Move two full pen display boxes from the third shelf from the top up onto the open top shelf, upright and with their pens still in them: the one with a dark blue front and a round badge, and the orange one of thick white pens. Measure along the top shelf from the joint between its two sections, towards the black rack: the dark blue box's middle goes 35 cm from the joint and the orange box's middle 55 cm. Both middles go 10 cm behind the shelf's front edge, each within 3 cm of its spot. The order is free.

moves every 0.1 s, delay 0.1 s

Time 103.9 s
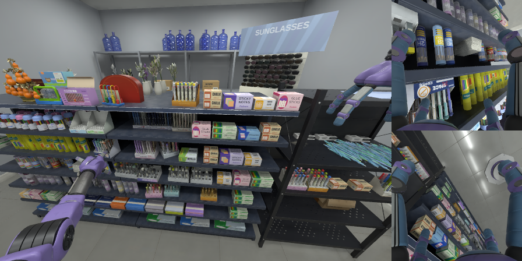C525 R648540358500600500401500484196t500390679i609500679m500609679r391500679 L325655431443553563463551423195t500610679i610500679m500391679r390500679

L500503503
L500505505
L501506504
L501506501
L502504500499501499500
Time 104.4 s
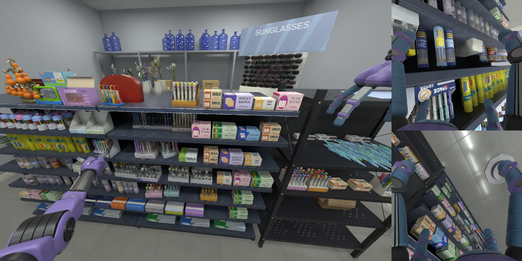C525 R648540358500600500401500484196t500390679i609500679m500609679r391500679 L325657433443553563463551423195t500610679i610500679m499390678r390500679

L504502500
L507501500499502500500
L512501501499503500500m503501501
L515501501499504501500m504501501
L517501501499505501500
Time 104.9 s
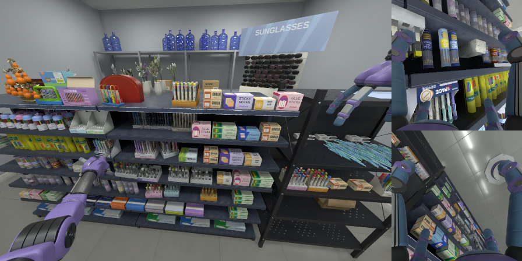C525 R648540358500600500401500484196t500390679i609500679m500609679r391500679 L329657433446554564461551424195t500610679i610500679m498389678r390500679

L515501500499505500500m504502501
L510501500499504500500m505503501
L505501501
Lm505503501
Lm506503501
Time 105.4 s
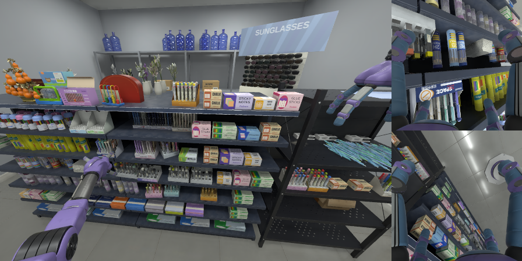C525 R648540358500600500401500484196t500390679i609500679m500609679r391500679 L334657433449554567457551426195t500610679i610500679m498390679r390500679

L501502500499501501500
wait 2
Lm506503501
hold
Lm507503501
L504502500499501501500
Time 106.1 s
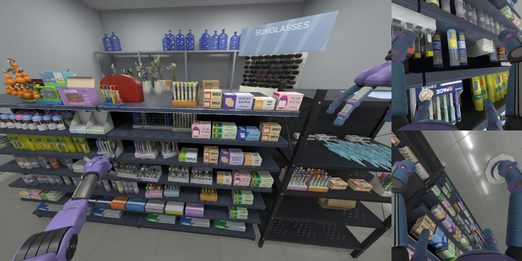C525 R648540358500600500401500484196t500390679i609500679m500609679r391500679 L334657433450554568457552426195t500610679i610500679m499390679r390500679

L509503501499502501500
L514503501
L517503500498502501500
L518503500498502501500
L518503501498502501500
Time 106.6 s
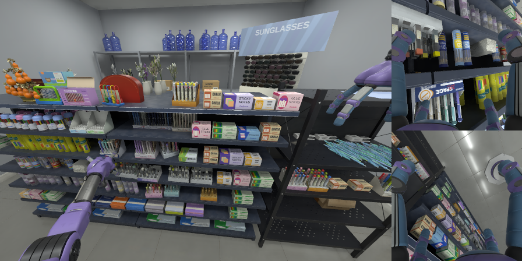C525 R648540358500600500401500484196t500390679i609500679m500609679r391500679 L340657434451554569455552427195t500610679i610500679m500390679r390500679

L517503501498502501500
L517503500498503501500m507504501
L517503500
L514503500
L508503500
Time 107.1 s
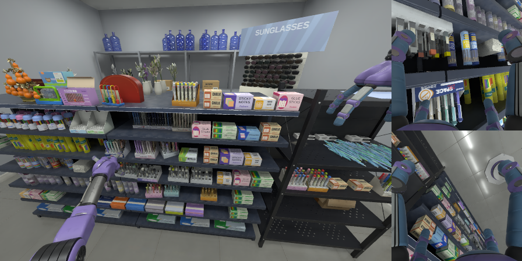C525 R648540358500600500401500484196t500390679i609500679m500609679r391500679 L349657434453554570453552428195t500610679i610500679m500390679r390500679

L503503500
hold
hold
hold
hold
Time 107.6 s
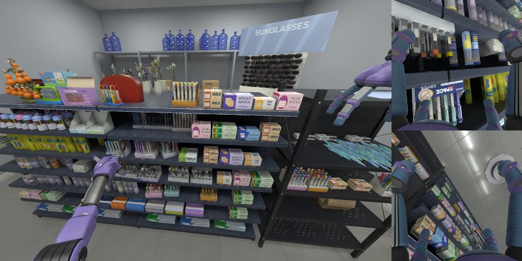C525 R648540358500600500401500484196t500390679i609500679m500609679r391500679 L350657434453554570453552428195t500610679i610500679m500390679r390500679

L501503500498501501500
hold
hold
L506503499498502501500
L512503499
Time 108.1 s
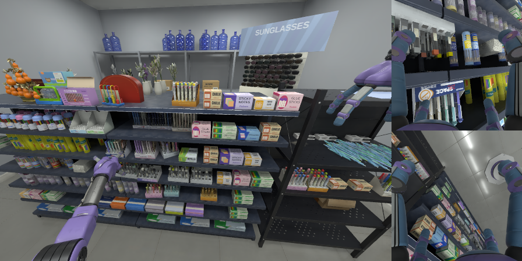C525 R648540358500600500401500484196t500390679i609500679m500609679r391500679 L350657434453554570453552428195t500610679i610500679m500390679r390500679

L514503499498502501500
L515503499498503501500
L515503498
L514502498498503501500
L514503499
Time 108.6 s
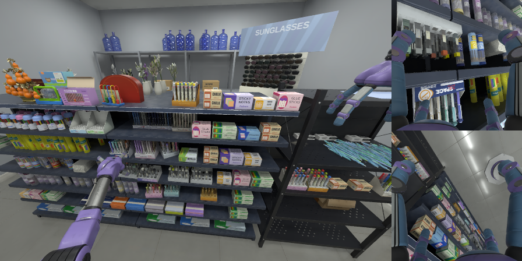C525 R648540358500600500401500484196t500390679i609500679m500609679r391500679 L358657434455554571451552430195t500610679i610500679m500390679r390500679

L514503499498502501500m507503502
L514503499498502501500
L512503499498503502500
L507503499m506504501
L503503499498501501500
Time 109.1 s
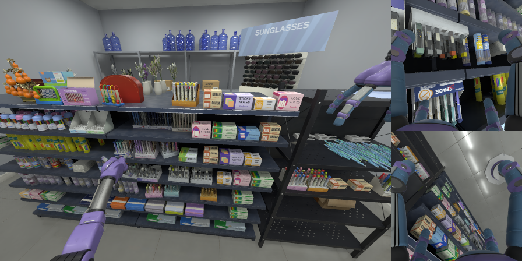C525 R648540358500600500401500484196t500390679i609500679m500609679r391500679 L364657433457555572449551431195t500610679i610500679m501389679r390500679

L501503500m506505501
hold
Lm506505501
hold
hold
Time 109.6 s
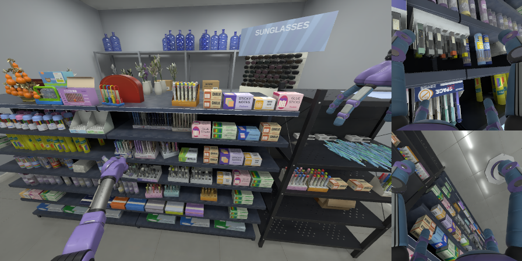C525 R648540358500600500401500484196t500390679i609500679m500609679r391500679 L365657433458555572449551431195t500610679i610500679m501390679r390500679

L500499495m506505502
L502496490m505506502
L507499486
L512506487498502501500
L518511492498504501500m498500500
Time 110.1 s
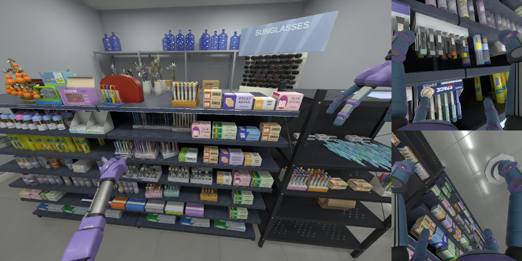C525 R648540358500600500401500484196t500390679i609500679m500609679r391500679 L367657429458556572448550431195t500610679i610500679m505394680r390500679

L521512498498505500500m496497499
L518511506m495496499
L511507513499502500500
L504504515500502500500
L501501514
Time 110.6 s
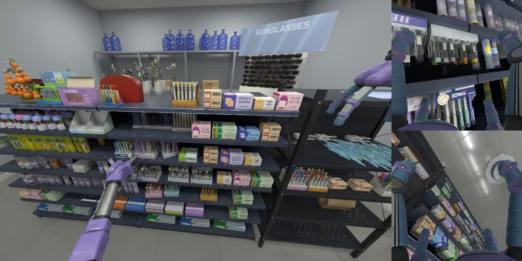C525 R648540358500600500401500484196t500390679i609500679m500609679r391500679 L375662431462557573444548433195t500610679i610500679m500391679r390500679

L500500514m500498499
L501500514
L500501512
L500500511501500500500m501497499
L500499507
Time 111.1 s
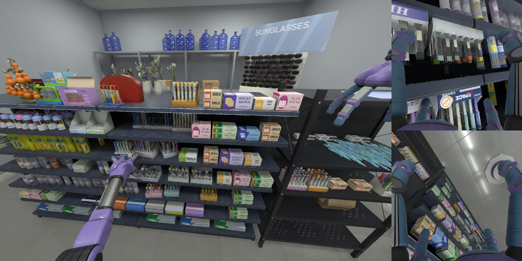C525 R648540358500600500401500484196t500390679i609500679m500609679r391500679 L375662438463557573444549433195t500610679i610500679m499392679r390500679

L500499501m501497499
L499498492m501497499
L498498483
L498497477499499500500m499500500
L498496476m499501500
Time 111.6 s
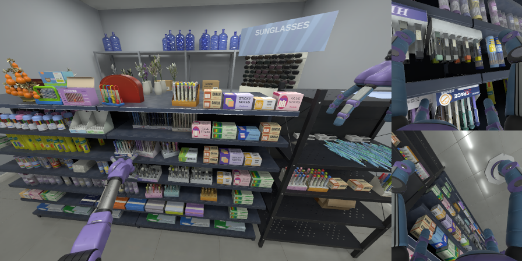C525 R648540358500600500401500484196t500390679i609500679m500609679r391500679 L375661434462557573444549433195t500610679i610500679m501389678r390500679

L498495479
L498497483
L499498491500499500500
hold
L500500500
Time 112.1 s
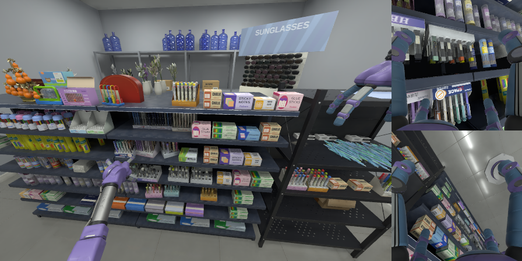C525 R648540358500600500401500484196t500390679i609500679m500609679r391500679 L374659426462557573445549432195t500610679i610500679m500390679r390500679

hold
hold
hold
hold
L498502503499503499500t500512493i512500493m500488493r489500493
L495503506499506498500t500515492i514500492m500487492r487500492
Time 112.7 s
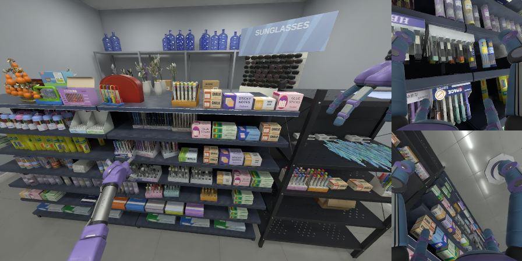C525 R648540358500600500401500484196t500390679i609500679m500609679r391500679 L374660426461557573445549432195t500610679i610500679m500390679r390500679

L493503509500509497500t500512493
L492504510500510496500
L491504511499511495500
L491505511499511495500t500499499
L491503511500511495500t500499500
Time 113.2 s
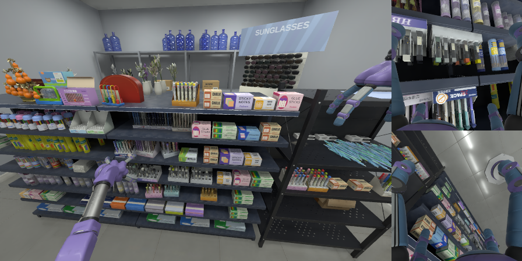C525 R648540358500600500401500484196t500390679i609500679m500609679r391500679 L371662431476560576438551441195t500624671i623500671m500377671r377500671

L491504511500511496500
L492503514500510496500
L494503516499508497500
L497502516499506498500
L498502516500504499500
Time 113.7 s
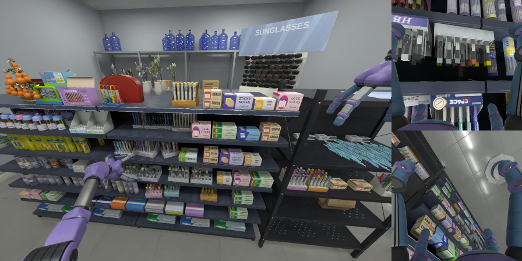C525 R648540358500600500401500484196t500390679i609500679m500609679r391500679 L367664438495561579432556452195t500623671i623500671m500377671r377500671

L498501515500503500500
L500500513
L501500507500501501500
hold
hold
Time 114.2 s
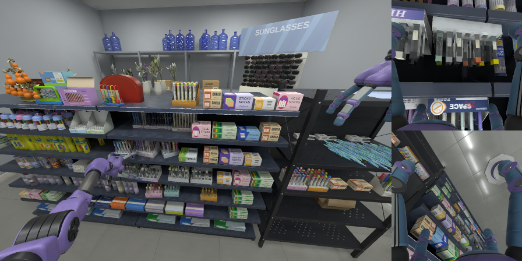C525 R648540358500600500401500484196t500390679i609500679m500609679r391500679 L367665445499561579430556456195t500623671i623500671m500377671r377500671

hold
L500499500t500493504i491500505m500505504r506500504
Lt500487508i486500508m500511508r505500504
L500498500m500512507r500500499
Lt500492505i495500503m500507504r498500499
L500499500t500501500i497500501m500505502
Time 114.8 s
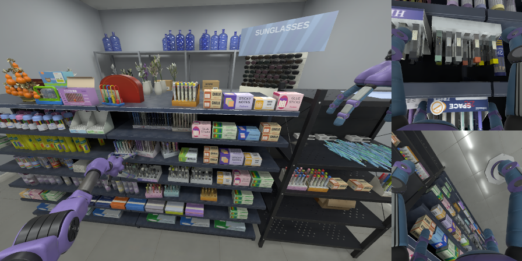C525 R648540358500600500401500484196t500390679i609500679m500609679r391500679 L367664445499561579430556456195t500613677i613500677m500385677r379501673

L500498500t500501499
Lt500499500i498500501m500503501
L500498500t500501499i497500501m500501501r504499502
Lt500498500i492500503m500506502r509499504
L499498500t500497501i491500503m500508503r511500505
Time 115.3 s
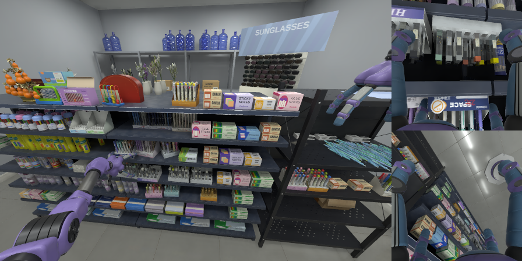C525 R648540358500600500401500484196t500390679i609500679m500609679r391500679 L367663445499561579430556456195t500611678i609500679m500390678r377500671

Lt500496502i491500502m499509503r510500505
Lt500497501r509499504
L500500499m498506502
hold
Lt500502500i511500498m498497499r508498505
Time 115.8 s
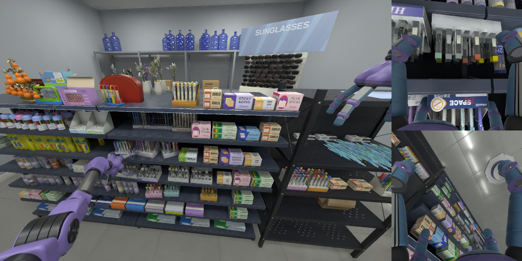C525 R648540358500600500401500484196t500390679i609500679m500609679r391500679 L367662445499561579430556456194t500607679i598500682m502394680r382502674

L500501500i511500497m497496498r509498505
Lr512498506
Lt500501500m496498499r513498506
Lr513497506
Lm496501501r513497505
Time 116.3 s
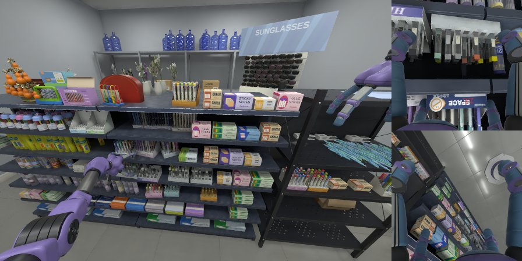C525 R648540358500600500401500484196t500390679i609500679m500609679r391500679 L366663445499561579430556456195t500609679i608500679m502389678r386501677

Lt500499500i498500501m498501500r508498503
Lt500495502i492500503m499507503r510498503
Lt500494502i491500503m499509503r511498503
Li492500502
hold
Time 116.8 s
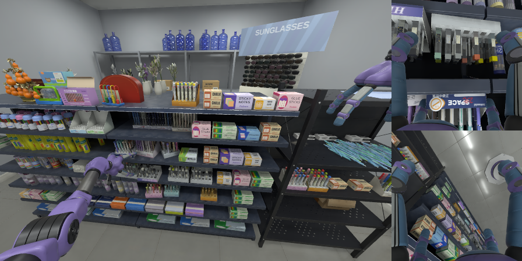C525 R648540358500600500401500484196t500390679i609500679m500609679r391500679 L366662445498561579430556456195t500605681i603500681m502389678r389503678

Lr509497503
hold
L501502499499501500500
hold
hold
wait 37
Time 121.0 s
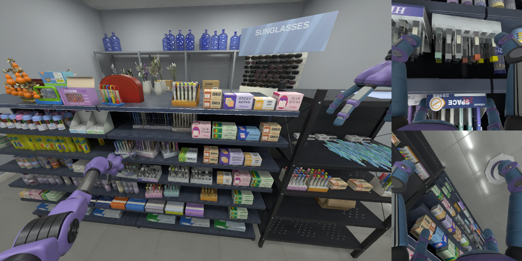C525 R648540358500600500401500484196t500390679i609500679m500609679r391500679 L367662445499561579430556456194t500603681i599500682m502390678r389503678

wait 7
L501502497499500500500
L502502493499498500500
L503501490500496500500
L504501489500496500500
L504501490500496500500
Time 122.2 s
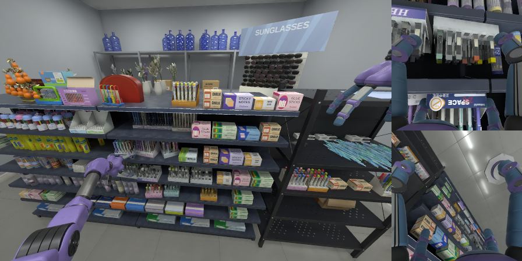C525 R648540358500600500401500484196t500390679i609500679m500609679r391500679 L367662442496562579432556453194t500603681i599500682m502390678r390503678

L503501490500496500500
L503501490500496500500
L503501490500496500500
L502501492500497500500
hold
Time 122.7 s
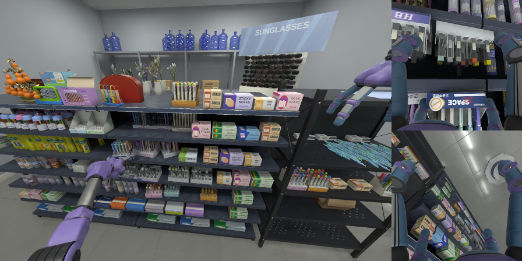C525 R648540358500600500401500484196t500390679i609500679m500609679r391500679 L369662437490562578435556448194t500603681i599500682m503390678r390503678

hold
hold
hold
hold
hold
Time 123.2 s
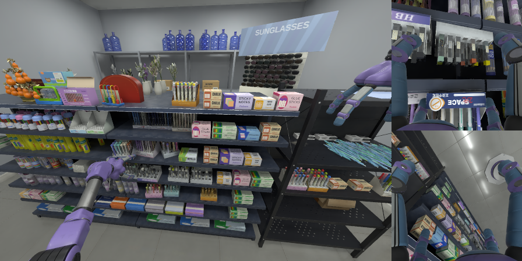C525 R648540358500600500401500484196t500390679i609500679m500609679r391500679 L369662436490562578436556447194t500603681i599500682m503390678r391503679

Lr508497503
hold
hold
L500502499
Lt500505498i506500498m497502501r502497501
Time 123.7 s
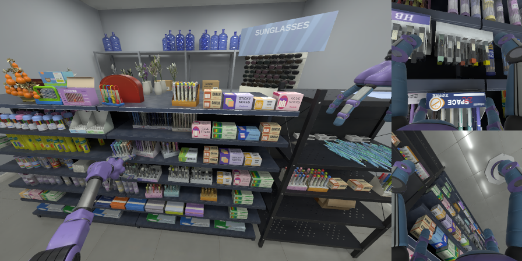C525 R648540358500600500401500484196t500390679i609500679m500609679r391500679 L369662436489562578436556447194t500603681i599500682m503389678r391503679

L500503500t500514493i517500493m497494496r493497496
L500504501t500520490i523500489m497489493r487497492
L500504501t500516492i519500491m498489493r487498492
L500502502t500509495m499491495
L499497505499501500500m500496498r496500498
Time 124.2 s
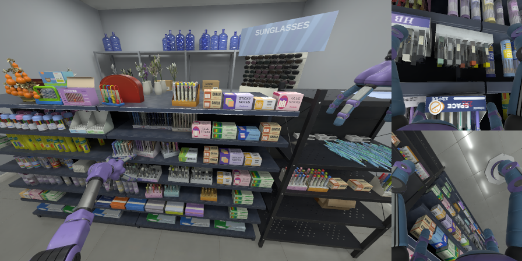C525 R648540358500600500401500484196t500390679i609500679m500609679r391500679 L369664436490562578436556447195t500623671i621500672m500379671r378500672

L499492508497503500500t500500499
L498488510495504500500t500498500
L498488510495504499500
L498488510495504499500m500501500
L498489510495504500500
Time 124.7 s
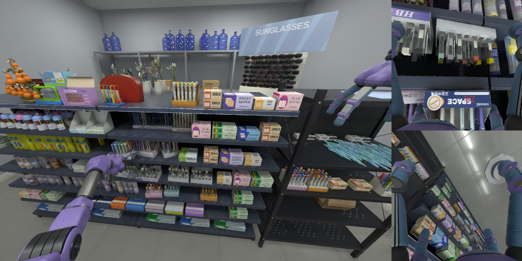C525 R648540358500600500401500484196t500390679i609500679m500609679r391500679 L368660441494567574433553448195t500623670i623500671m500376670r376500671

L498489510496503500500
L499490508497503500500
L500494504498502500500
hold
hold
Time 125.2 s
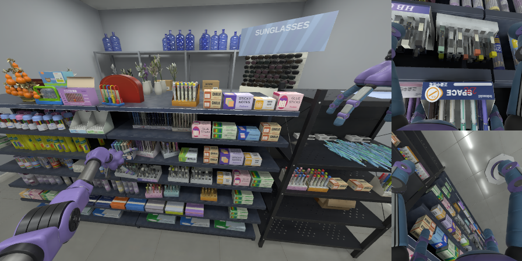C525 R648540358500600500401500484196t500390679i609500679m500609679r391500679 L368656444498570571431550449195t500623670i623500671m500377670r376500671

hold
L500499500500499500500t500489508i487500508m500510507r514500508
L500497500
L500497500t500489507i487500507m500511507r505500503
L500499500499500500500t500491503i494500503m500511504r497500498
L500499500i494500501m500499499r496499497
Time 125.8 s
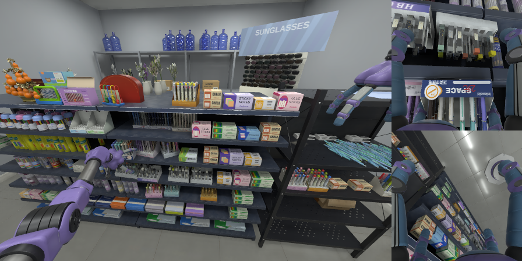C525 R648540358500600500401500484196t500390679i609500679m500609679r391500679 L368655444498570571431550448195t500611678i610500678m500385676r383501675

L500498500t500504497i496500501m500505501r508499503
Lt500504498i493500502m499507503r513499506
L500498500
L500498500t500498501i495500502m499508504r511499505
L500499500
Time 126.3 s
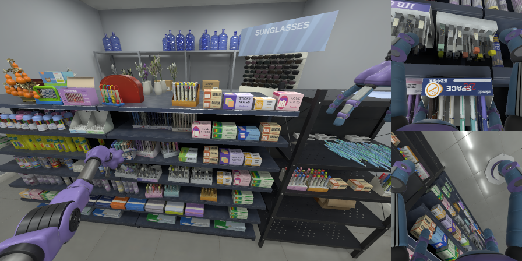C525 R648540358500600500401500484196t500390679i609500679m500609679r391500679 L368654444497571571431550447195t500611677i603500681m502390678r386502676

Li498500501
L500500500
L500497500
L500494499
L500492499
L500490500
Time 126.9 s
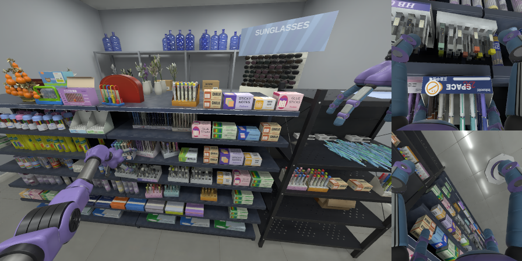C525 R648540358500600500401500484196t500390679i609500679m500609679r391500679 L368652444498571570431550447195t500609678i600500682m504392679r389503678

L500490500
L500492500
L500495500
Lr506496502
hold
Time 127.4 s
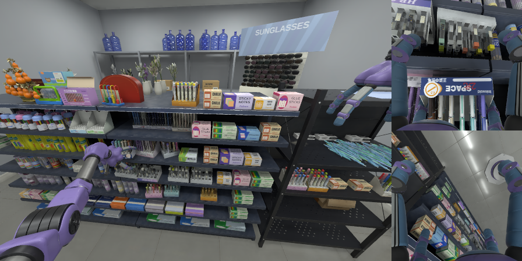C525 R648540358500600500401500484196t500390679i609500679m500609679r391500679 L368649444497571570431550447195t500609678i600500682m504392679r390504678

hold
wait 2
L499499491
L499498483
L499499478
L500498478499501500500
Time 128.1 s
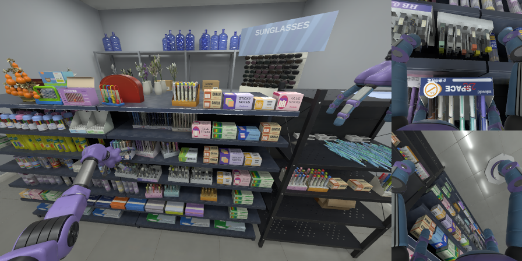C525 R648540358500600500401500484196t500390679i609500679m500609679r391500679 L367648439497571570431550447195t500609678i600500682m505392679r391504678

L500499475
L500498474499501499500
L503498471499501499500
L504497470499501500500
L504497468498501500500
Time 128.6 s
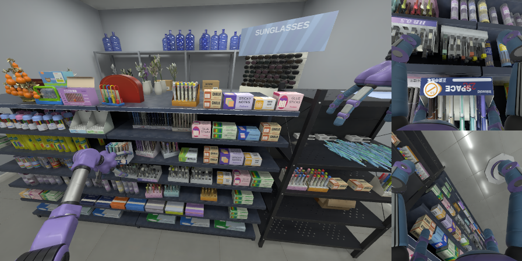C525 R648540358500600500401500484196t500390679i609500679m500609679r391500679 L368647425498573569431548447195t500609678i600500682m505392679r391504678

L505495470498502499500
L508487475
L512477482
L515468490499501500500
L515463496499502500500
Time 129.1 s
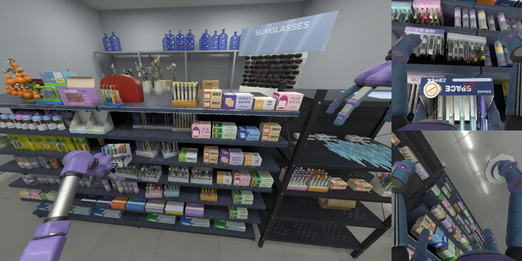C525 R648540358500600500401500484196t500390679i609500679m500609679r391500679 L373640412499574567430548447195t500609678i600500682m505392679r391504678

L516460499
L517460499
L517460499500501499500
L516460499
L516460498500501500500
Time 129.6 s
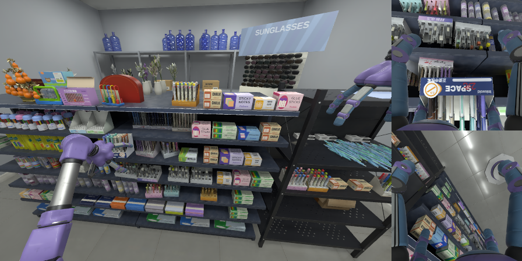C525 R648540358500600500401500484196t500390679i609500679m500609679r391500679 L381619411500574567429547448195t500609678i600500682m505392679r391504678

L517461498
L516461499500501500500
L516461499
L517462499500502500500
L517462499
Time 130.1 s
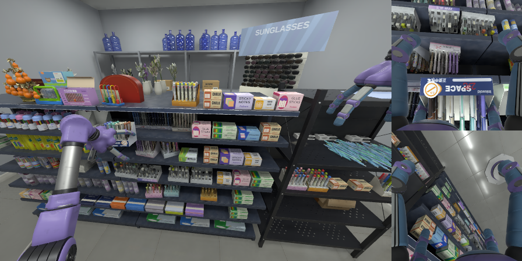C525 R648540358500600500401500484196t500390679i609500679m500609679r391500679 L390599410501574567428547449195t500609678i600500682m505392679r391504678

L517461499
L517461499
L518462499501501500500
L517462499
L517462499
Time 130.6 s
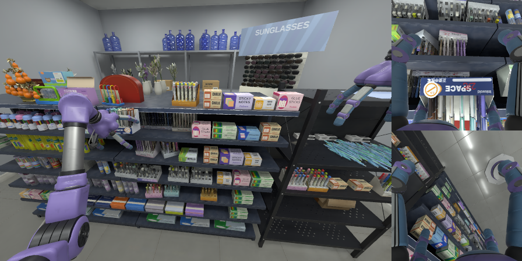C525 R648540358500600500401500484196t500390679i609500679m500609679r391500679 L399578409502574567427547450195t500609678i600500682m505392679r391504678

L517462499500501499500
L518463499
L517462499501501500500
L518462499
L518463500501501500500
